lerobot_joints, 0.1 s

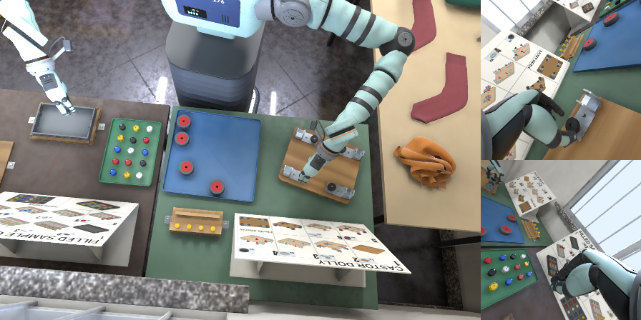R joints 47 104 -42 124 105 -35 13, 470 -298 219, 14 10 -98, 81 57 17, 0, tips 12 34 104, 18 42 105, 4 41 105. L joints 6 86 -17 112 84 -41 18, 440 400 58, 0 0 -100, -93 37 0, 19, tips 13 -17 104, 13 -62 105, 5 -37 62. Torso joints 208. Base. Camera 794 206 1065, -33 -2 -94, -22 97 6
{"right_j1.pos": 47.5, "right_j2.pos": 103.7, "right_j3.pos": -42.5, "right_j4.pos": 123.6, "right_j5.pos": 104.9, "right_j6.pos": -35.4, "right_j7.pos": 13.0, "right_grip.pos": 0, "right_thumb_x.pos": 12.4, "right_thumb_y.pos": 33.9, "right_thumb_z.pos": 104.4, "right_index_x.pos": 17.8, "right_index_y.pos": 41.8, "right_index_z.pos": 105.4, "right_middle_x.pos": 3.5, "right_middle_y.pos": 41.0, "right_middle_z.pos": 104.9, "left_j1.pos": 5.7, "left_j2.pos": 86.2, "left_j3.pos": -16.6, "left_j4.pos": 111.8, "left_j5.pos": 84.4, "left_j6.pos": -41.3, "left_j7.pos": 17.6, "left_grip.pos": 24, "left_thumb_x.pos": 12.9, "left_thumb_y.pos": -17.4, "left_thumb_z.pos": 104.4, "left_index_x.pos": 12.7, "left_index_y.pos": -61.6, "left_index_z.pos": 105.2, "left_middle_x.pos": 5.2, "left_middle_y.pos": -36.6, "left_middle_z.pos": 62.0, "t1.pos": 208.0, "forward.pos": 0.0, "left.pos": 0.0, "turn_left.pos": 0.0}

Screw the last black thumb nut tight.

{"right_j1.pos": 47.4, "right_j2.pos": 103.5, "right_j3.pos": -42.6, "right_j4.pos": 123.5, "right_j5.pos": 104.5, "right_j6.pos": -35.3, "right_j7.pos": 13.1, "right_grip.pos": 0, "right_thumb_x.pos": 12.8, "right_thumb_y.pos": 37.7, "right_thumb_z.pos": 103.2, "right_index_x.pos": 17.5, "right_index_y.pos": 39.2, "right_index_z.pos": 104.8, "right_middle_x.pos": 3.6, "right_middle_y.pos": 40.4, "right_middle_z.pos": 104.6, "left_j1.pos": 5.5, "left_j2.pos": 85.4, "left_j3.pos": -16.1, "left_j4.pos": 111.5, "left_j5.pos": 84.5, "left_j6.pos": -42.0, "left_j7.pos": 17.2, "left_grip.pos": 24, "left_thumb_x.pos": 12.2, "left_thumb_y.pos": -17.6, "left_thumb_z.pos": 104.4, "left_index_x.pos": 12.7, "left_index_y.pos": -62.3, "left_index_z.pos": 105.0, "left_middle_x.pos": 5.2, "left_middle_y.pos": -36.9, "left_middle_z.pos": 62.1, "t1.pos": 209.2, "forward.pos": 0.0, "left.pos": 0.0, "turn_left.pos": 0.0}
